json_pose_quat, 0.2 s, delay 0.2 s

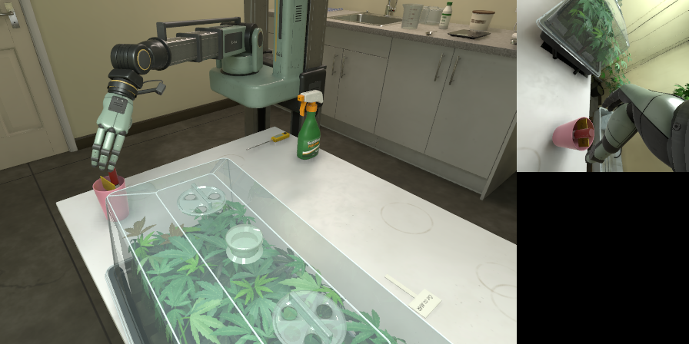R 713 400 174, 35 -17 -92, 48 88 2, 88, tips 15 -4 124, 21 98 125, 4 99 125, -12 99 122. Camera 886 1164 566, -53 -66 -53, -78 63 0
{"arm": {"position": [0.713, 0.400, 0.174], "rotation": [0.194, 0.246, 0.949, -0.041], "gripper": 0.088, "thumb": [0.015, -0.004, 0.124], "index": [0.021, 0.098, 0.125], "middle": [0.004, 0.099, 0.125], "ring": [-0.012, 0.099, 0.122]}}

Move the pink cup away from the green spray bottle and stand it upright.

{"arm": {"position": [0.733, 0.394, 0.173], "rotation": [0.029, 0.254, 0.967, -0.006], "thumb": [0.015, -0.005, 0.124]}}
